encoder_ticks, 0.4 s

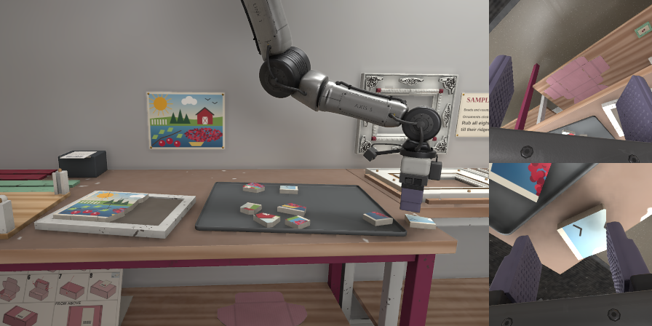R joints -25 2 -99 72 -26 -76 2, -225 73 57, 0 0 -100, -97 -26 0, 60. L joints 48 -2 -61 69 40 -96 56, 525 -64 275, 0 0 -100, 0 -100 0, 94. Torso joints 678. Base. Camera 530 309 292, -68 -70 -21, -71 70 1
1762,2076,925,2872,1749,1189,2069,60,2593,2029,1354,2833,2504,951,2689,94,678,0,0,2048

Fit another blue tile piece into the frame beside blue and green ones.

1751,2033,928,2775,1739,1236,2102,60,2593,2029,1353,2833,2504,951,2689,94,678,0,0,2048
